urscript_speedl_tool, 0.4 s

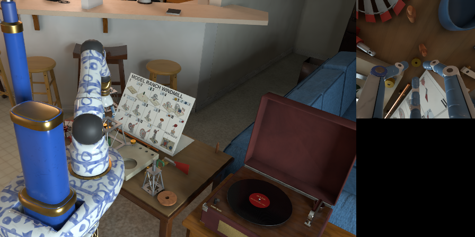R -311 947 1551, 0 100 -1, 61 0 79, 37, tips 0 -26 147, 24 13 147, -23 13 146. Base. Camera 1009, 4 51 86, 100 -8 0

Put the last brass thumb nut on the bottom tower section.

speedl(in_tool([0.002, 0.000, 0.020, 0.00, 0.01, -0.03]), a=5)
rq_move(188)
set_thumb([0.000, 0.000, 0.000])
set_index([0.000, 0.000, 0.000])
set_middle([0.000, 0.000, 0.000])
set_base([0.000, 0.000, 0.000])
